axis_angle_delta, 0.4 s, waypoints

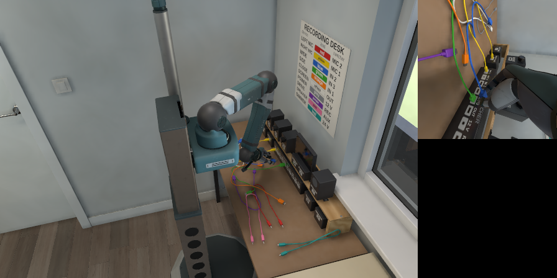R 386 190 93, 73 -15 -67, 20 98 0, 7, tips 15 32 125, 15 62 126, 7 45 62. Base. Camera -91 -998 1219, 10 79 -60, 98 -20 -9

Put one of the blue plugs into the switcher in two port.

position: -1.9 0.3 0.0; rotation: -0.01 0.13 0.99 1.8; gripper: 0.0; thumb: 0.1 0.9 -0.2; index: 0.1 -0.9 -0.2; middle: 0.0 0.0 0.0
